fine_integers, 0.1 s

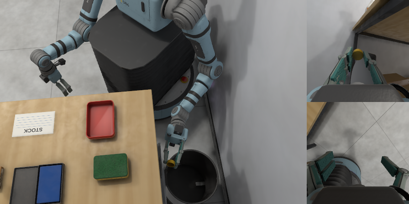R 454 -212 456, 0 0 -100, 0 -100 0, 120. L 423 455 607, 84 44 32, 42 -90 12, 30. Camera 620 550 1554, -32 -29 -90, -64 77 -1
45400,-21183,45631,31413,-1,-11,11995,42269,45522,60711,-16046,-5055,-23116,2978

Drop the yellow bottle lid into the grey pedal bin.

45395,-21187,45643,31414,-2,-4,11999,40096,47990,58189,-16684,-5699,-22591,0
